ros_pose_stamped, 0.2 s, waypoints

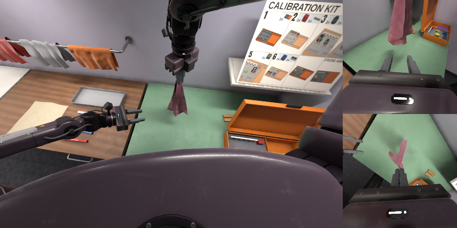R 452 -74 367, 0 0 -100, 58 -82 0, 2. L 400 121 196, 27 -87 -41, -96 -30 0, 40. Base. Head -6 62. Camera 120 -5 712, 47 -5 -88, -10 -99 0
right_pose: {position: {x: 0.4522, y: -0.0740, z: 0.3669}, orientation: {x: 0.953, y: 0.303, z: 0.000, w: 0.000}}
right_gripper: {position: 0.0017}
left_pose: {position: {x: 0.3998, y: 0.1209, z: 0.1961}, orientation: {x: 0.675, y: -0.498, z: 0.438, w: 0.322}}
left_gripper: {position: 0.0404}
base: {forward: 0.0000, left: 0.0000, turn_left: 0.000}
head: {pan: -0.101, tilt: 1.079}

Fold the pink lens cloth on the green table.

right_pose: {position: {x: 0.4517, y: -0.0742, z: 0.3671}, orientation: {x: 0.953, y: 0.303, z: 0.000, w: 0.000}}
right_gripper: {position: 0.0000}
left_pose: {position: {x: 0.3987, y: 0.1215, z: 0.1959}, orientation: {x: 0.677, y: -0.498, z: 0.437, w: 0.321}}
base: {forward: 0.0000, left: 0.0001, turn_left: 0.001}
